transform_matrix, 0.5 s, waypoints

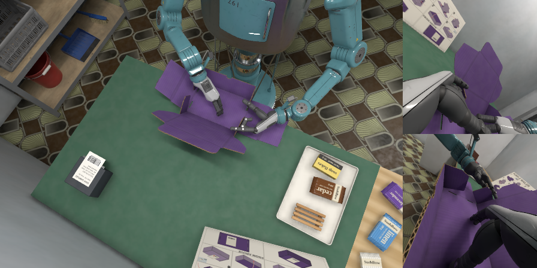R 391 -19 867, 3 2 -100, 54 84 3, 96, tips 16 -10 122, 22 106 124, 4 105 126. L 435 113 946, -1 -100 1, -99 1 14, 69, tips 15 11 123, 15 -103 124, 6 -43 74. Base. Camera 790 201 1847, -25 -20 -95, -41 91 -8
right matrix: -0.841 0.540 0.027 0.391 0.540 0.841 0.020 -0.019 -0.012 0.032 -0.999 0.867; gripper: 0.096; thumb: 0.016 -0.010 0.122; index: 0.022 0.106 0.124; middle: 0.004 0.105 0.126
left matrix: 0.138 -0.990 -0.012 0.435 0.013 0.014 -1.000 0.113 0.990 0.138 0.015 0.946; gripper: 0.069; thumb: 0.015 0.011 0.123; index: 0.015 -0.103 0.124; middle: 0.006 -0.043 0.074
base: 0.000 0.000 0.000

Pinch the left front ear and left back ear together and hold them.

right matrix: -0.844 0.536 -0.001 0.388 0.536 0.844 -0.004 -0.021 -0.001 -0.004 -1.000 0.853; thumb: 0.015 -0.007 0.123; middle: 0.005 0.108 0.126
left matrix: 0.182 -0.983 -0.010 0.386 0.018 0.013 -1.000 0.114 0.983 0.182 0.021 0.942; thumb: 0.015 0.011 0.124; middle: 0.007 -0.043 0.075
